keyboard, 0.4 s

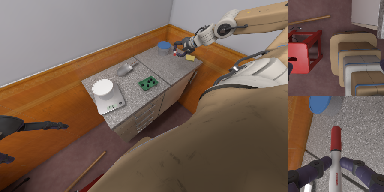R 218 369 619, -31 71 64, 64 65 -42, 10, tips 0 -14 144, 0 12 145. L -330 328 51, 0 100 0, 77 0 64, 126, tips 0 75 146, 0 -74 147. Camera 551, 0 83 56, 100 0 0

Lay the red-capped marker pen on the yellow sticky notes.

R> d82 r15 w70 i5 q6 l17 x10
